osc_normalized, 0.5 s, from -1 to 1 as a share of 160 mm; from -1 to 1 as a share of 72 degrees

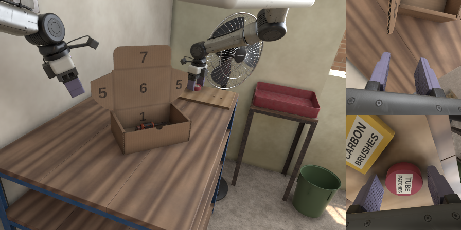R 451 -425 870, 0 1 -100, 17 -99 -1, 73. L 364 202 1025, -9 -33 -94, -96 28 0, 43. Base. Camera -322 477 1329, 63 -62 -47, -67 -74 8

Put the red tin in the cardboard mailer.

[0.002, 0.001, -0.013, 0.000, 0.000, 0.000, -0.49, 0.000, 0.000, 0.000, 0.000, 0.000, 0.000, 0.10, 0.000, 0.000, 0.000]
